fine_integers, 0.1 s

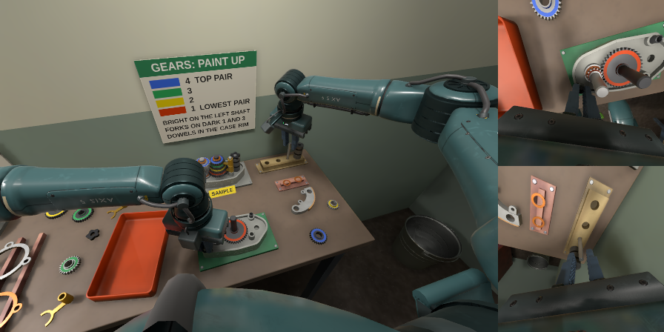R 587 -297 87, 13 -20 -97, 82 57 0, 21. L 339 13 52, 0 -1 -100, -45 -89 0, 9. Base. Camera 108 -23 496, 70 -20 -69, -27 -96 0
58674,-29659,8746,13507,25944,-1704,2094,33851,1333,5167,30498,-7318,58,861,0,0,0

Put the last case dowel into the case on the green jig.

58674,-29659,7046,13500,25940,-1704,2094,33878,1424,5066,30532,-7320,51,0,0,1,0
